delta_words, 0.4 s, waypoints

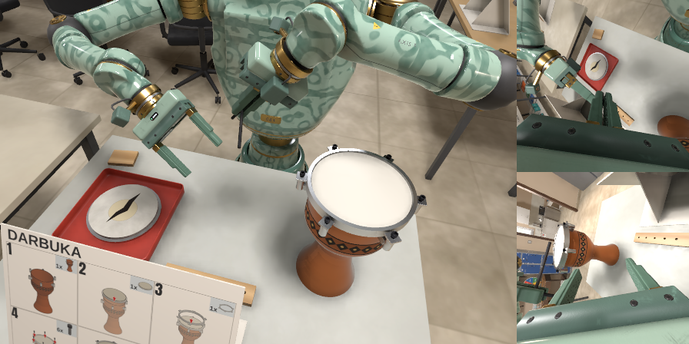R -90 432 449, 72 54 -44, -68 68 -26, 80. L -13 352 495, -57 81 14, 82 57 9, 4. Base. Camera 732, 4 72 69, 100 -5 0

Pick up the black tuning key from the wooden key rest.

R right 96 down 70 away 1 tipnear 28 ccw 1 tipleft 5 open 30 L right 58 up 2 near 47 tipaway 10 ccw 28 tipright 20 close 4 B500500500
